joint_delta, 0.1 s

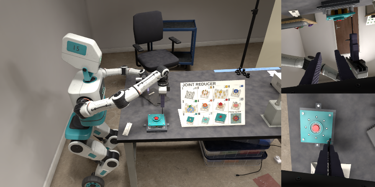R joints 116 20 -96 49 107 -108 -142, 573 -198 143, 0 0 -100, 12 99 0, 3. L joints 66 41 -60 103 141 -38 118, 461 -54 162, 0 -100 -1, 100 0 0, 36. Torso joints 210. Base. Camera 451 -1253 990, -2 82 -57, 100 -2 -6

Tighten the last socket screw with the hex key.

R498501500502499502501497 B500500500
